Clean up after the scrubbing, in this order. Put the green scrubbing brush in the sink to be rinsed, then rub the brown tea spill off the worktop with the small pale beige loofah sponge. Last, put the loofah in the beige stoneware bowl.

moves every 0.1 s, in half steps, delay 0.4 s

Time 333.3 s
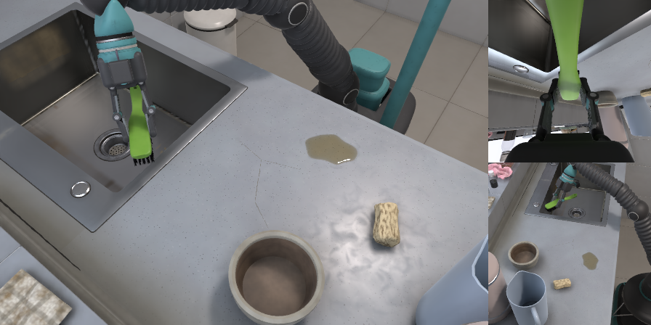C553 R448631369510585448598499519033e520615444

R478604520
R490606510
R497608503
R499608501
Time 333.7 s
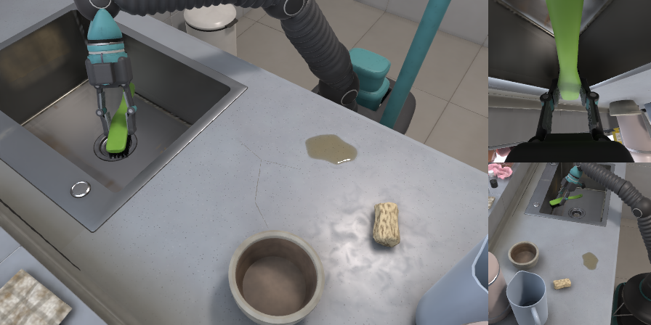C553 R437644379504585447600499507033e520613449

R501608501
R501604501
R500590500
R500572500
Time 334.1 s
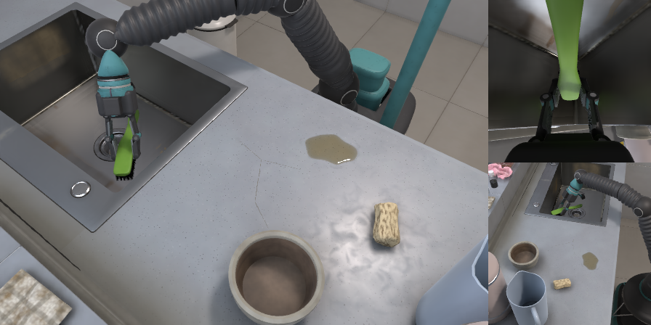C553 R435667381504585447600500506033e521613451

R500554500
R500542500
R500534500
R500526500500500500523
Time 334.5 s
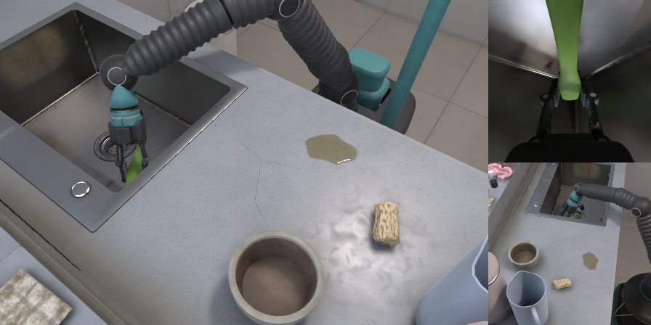C553 R434688381503585447600500506033e518614450

R501516501
hold
hold
hold
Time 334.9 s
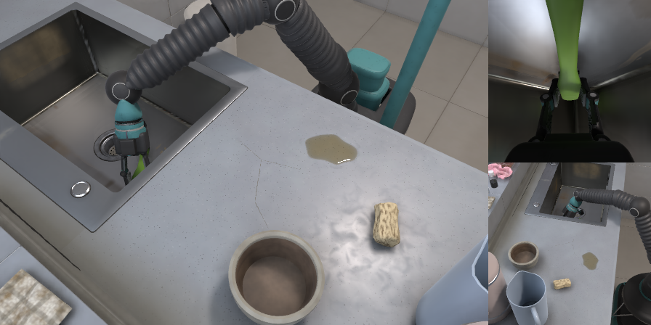C553 R435696381503585447600500506033e516616449

hold
hold
hold
R500486500
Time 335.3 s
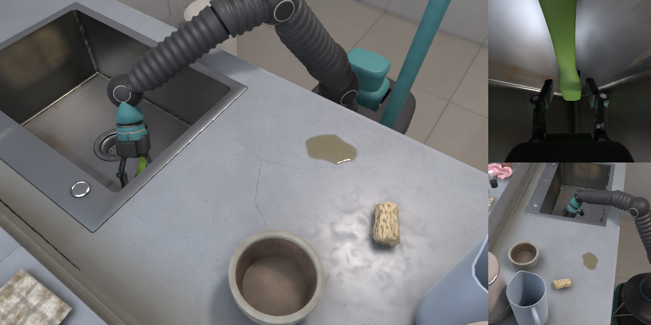C553 R435698381503585447600500506056e516616449

R500468500
R500440500501502501500
R500418500501504501500
R500398500501504501500
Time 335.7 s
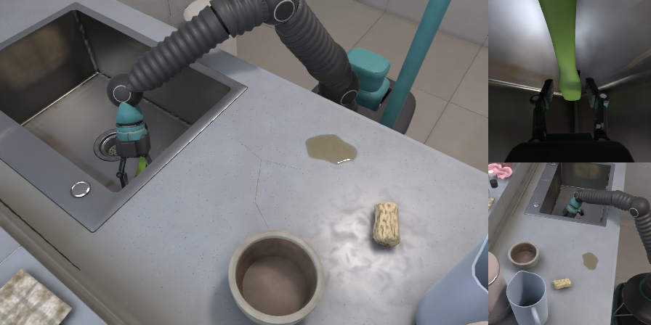C553 R435697381503585447600500506056e516616449

R500390500503504500500
R499386499503504500500
R500386500503504500500
R501388499501504501500
